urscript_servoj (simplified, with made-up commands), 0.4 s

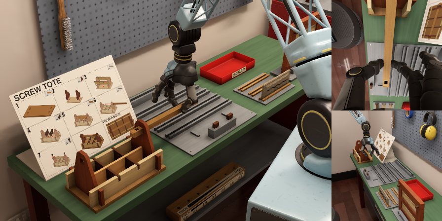R joints 30 39 3 109 1 31 -14, 624 -288 133, 3 3 -100, 97 -25 2, 13, tips 0 -18 175, 30 95 176, 0 18 177, -30 95 176. Torso joints 601. Camera -74 1000 1043, 43 -73 -54, -86 -50 0
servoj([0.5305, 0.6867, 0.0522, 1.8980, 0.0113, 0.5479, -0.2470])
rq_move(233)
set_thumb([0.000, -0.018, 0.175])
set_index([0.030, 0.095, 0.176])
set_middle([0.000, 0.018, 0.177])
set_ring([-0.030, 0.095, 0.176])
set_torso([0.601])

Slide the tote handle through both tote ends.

servoj([0.4480, 0.6751, 0.0485, 1.9228, 0.0200, 0.5316, -0.1753])
rq_move(255)
set_thumb([0.000, 0.004, 0.164])
set_middle([0.000, -0.019, 0.158])
set_ring([-0.030, 0.095, 0.177])
